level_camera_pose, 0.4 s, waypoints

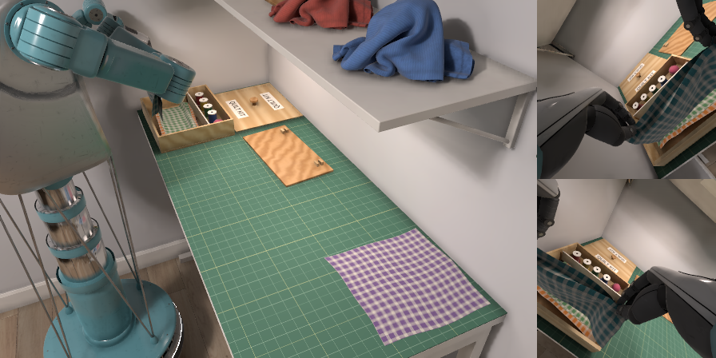R -359 579 1276, -4 100 9, 91 0 41, 0, tips 15 41 123, 21 54 125, 4 53 124. L -448 575 1453, -3 100 9, -91 1 -41, 0, tips 15 -41 123, 21 -54 125, 5 -53 123. Base. Camera 1587, -2 59 80, 100 4 0
R410645569496600509591500541000t500500500i500500500m500500500 L388644613497600509409501459000t500500500i500500500m500500500 B500500500

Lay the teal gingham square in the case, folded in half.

R412650574498599510591498541000t501511496i499492497m500496498 L384649615498599510409503459000t501490496i499508497m500501499
